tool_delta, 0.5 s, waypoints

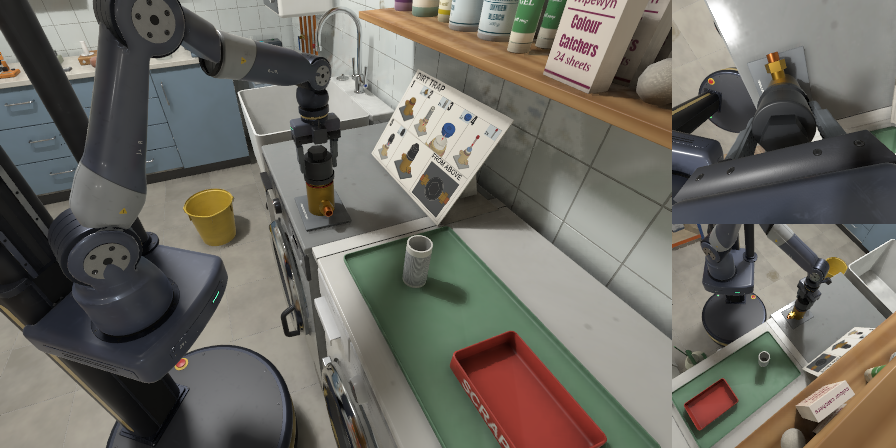R -62 450 779, 0 100 -1, 95 0 32, 71. Base. Camera 1448, -2 64 77, 100 4 0

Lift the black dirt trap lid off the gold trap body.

R500500496500500385490 B500500500
